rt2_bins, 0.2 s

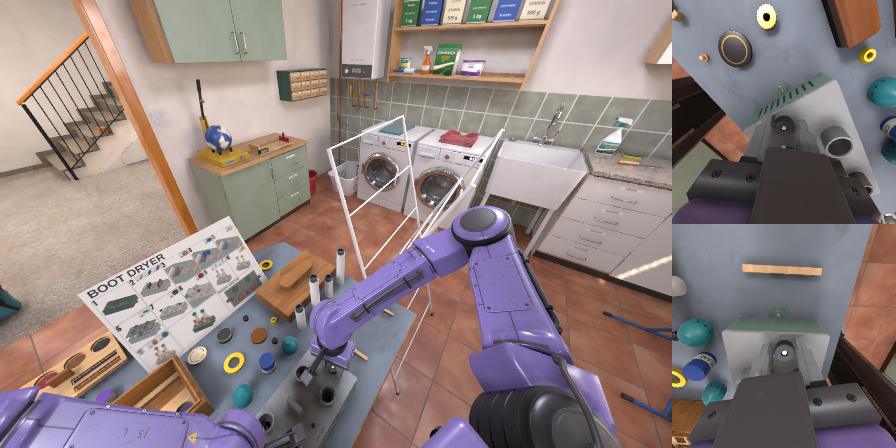R 361 -172 86, 0 0 -100, -80 -60 0, 35. L 263 47 88, 0 0 -100, 95 -31 0, 35. Base. Camera 126 -44 744, 69 -41 -59, -50 -86 0

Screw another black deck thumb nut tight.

0 128 128 128 128 128 209 145 128 128 128 127 128 210 146 128 128 128
